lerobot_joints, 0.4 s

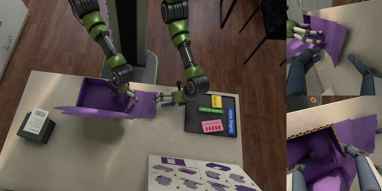R joints -37 20 62 -14 -98 -42, 476 84 37, 6 31 -95, 18 93 32, 79, tips 0 -58 145, 12 17 148, -12 58 147. L joints 24 9 72 14 -85 -107, 491 251 54, 12 -81 -57, -9 57 -82, 69, tips 0 44 146, 12 -42 147, -12 -42 146. Torso joints 757. Base. Camera 879 193 1034, -39 -3 -92, -12 99 2
{"right_j1.pos": -37.3, "right_j2.pos": 19.9, "right_j3.pos": 61.6, "right_j4.pos": -14.4, "right_j5.pos": -97.6, "right_j6.pos": -41.7, "right_grip.pos": 63, "right_thumb_x.pos": 0.0, "right_thumb_y.pos": -58.1, "right_thumb_z.pos": 145.5, "right_index_x.pos": 11.5, "right_index_y.pos": 17.4, "right_index_z.pos": 148.4, "right_middle_x.pos": -11.5, "right_middle_y.pos": 58.4, "right_middle_z.pos": 146.7, "left_j1.pos": 23.6, "left_j2.pos": 8.6, "left_j3.pos": 71.8, "left_j4.pos": 14.4, "left_j5.pos": -84.8, "left_j6.pos": -106.5, "left_grip.pos": 55, "left_thumb_x.pos": 0.0, "left_thumb_y.pos": 43.7, "left_thumb_z.pos": 145.9, "left_index_x.pos": 11.5, "left_index_y.pos": -42.5, "left_index_z.pos": 146.5, "left_middle_x.pos": -11.5, "left_middle_y.pos": -42.4, "left_middle_z.pos": 146.5, "t1.pos": 757.2, "forward.pos": 0.0, "left.pos": 0.0, "turn_left.pos": 0.0}

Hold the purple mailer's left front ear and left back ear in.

{"right_j1.pos": -36.8, "right_j2.pos": 19.2, "right_j3.pos": 61.5, "right_j4.pos": -13.4, "right_j5.pos": -95.3, "right_j6.pos": -42.2, "right_grip.pos": 55, "right_thumb_x.pos": 0.0, "right_thumb_y.pos": -59.4, "right_thumb_z.pos": 145.9, "right_index_x.pos": 11.5, "right_index_y.pos": -5.4, "right_index_z.pos": 142.3, "right_middle_x.pos": -11.5, "right_middle_y.pos": 58.2, "right_middle_z.pos": 146.7, "left_j1.pos": 23.5, "left_j2.pos": 8.7, "left_j3.pos": 71.7, "left_j4.pos": 14.4, "left_j5.pos": -84.8, "left_j6.pos": -106.5, "left_grip.pos": 55, "left_thumb_x.pos": 0.0, "left_thumb_y.pos": 43.2, "left_thumb_z.pos": 145.8, "left_index_x.pos": 11.5, "left_index_y.pos": -43.3, "left_index_z.pos": 146.5, "left_middle_x.pos": -11.5, "left_middle_y.pos": -42.7, "left_middle_z.pos": 146.5, "t1.pos": 756.7, "forward.pos": 0.0, "left.pos": 0.0, "turn_left.pos": 0.0}
